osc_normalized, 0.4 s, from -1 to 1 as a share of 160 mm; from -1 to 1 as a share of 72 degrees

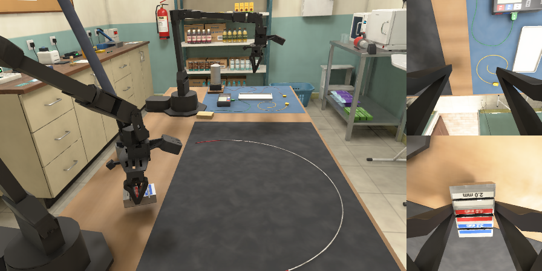R 149 -269 44, -1 -6 -100, -46 89 -4, 50. L 396 469 198, -2 -1 -100, 2 100 -1, 66. Camera 439 -779 450, -21 89 -42, 98 21 -4

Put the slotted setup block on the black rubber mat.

[0.439, 0.132, 0.073, 0.006, -0.012, -0.340, -0.21, 0.000, 0.000, 0.000, 0.000, 0.000, 0.000, -1.00]
